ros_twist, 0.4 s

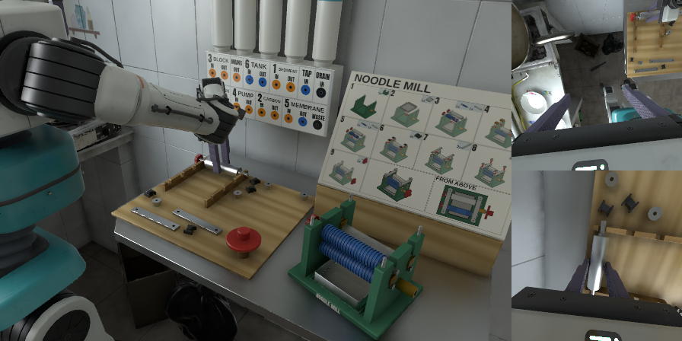R 607 -105 36, 14 -1 -99, -99 4 -14, 38. L 331 230 406, 0 0 -100, 0 -100 0, 128. Base. Camera -250 -695 578, 77 42 -47, 49 -87 2

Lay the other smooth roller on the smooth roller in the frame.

right_twist: {linear: {x: 0.000, y: 0.000, z: 0.031}, angular: {x: 0.00, y: 0.00, z: 0.00}}
right_gripper: {position: 0.000}
left_twist: {linear: {x: 0.000, y: 0.000, z: 0.000}, angular: {x: 0.00, y: 0.00, z: 0.00}}
left_gripper: {position: 0.128}
cmd_vel: {linear: {x: 0.000, y: 0.000}, angular: {z: 0.000}}
